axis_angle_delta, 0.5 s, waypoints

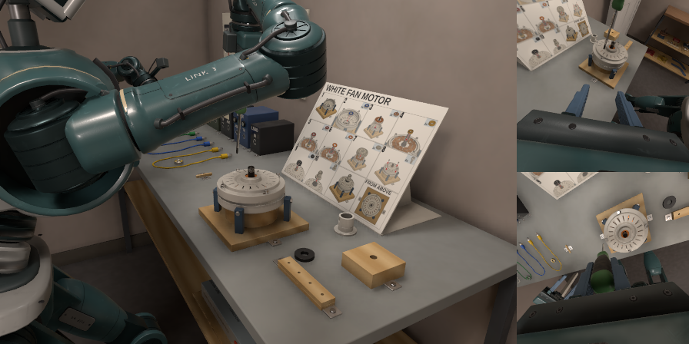R 416 30 302, 0 19 -98, -17 -97 -19, 29. L 325 230 194, 33 -77 -55, -92 -40 1, 48. Base. Camera 50 -731 436, 44 82 -36, 88 -47 0

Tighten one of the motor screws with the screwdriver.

right position: 0.0 2.3 -1.6; rotation: -0.19 -0.12 0.97 43.6; gripper: 0.1
left position: 0.0 0.0 0.0
base: 0.0 0.0 0.0
